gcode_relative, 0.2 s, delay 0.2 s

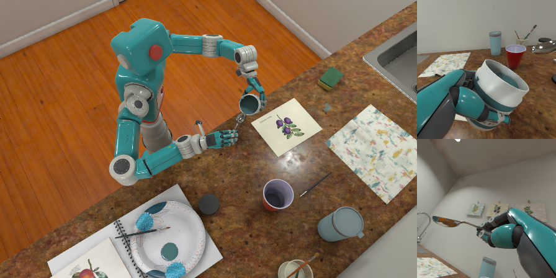R 401 -215 225, 90 41 -17, 29 -25 92, 0, tips 9 29 81, 14 33 83, 3 33 83, -8 29 80, -17 31 72. L 441 -68 174, -21 -68 -70, -95 30 0, 63, tips 9 7 81, 14 -70 82, 2 -68 83, -8 -69 81, -19 -69 67. Camera 391 -631 1028, -7 43 -90, 99 17 0

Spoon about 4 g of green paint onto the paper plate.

T2 G91 G1 X0.0 Y0.0 Z0.0 A0.0 B0.0 C0.0 S50.4
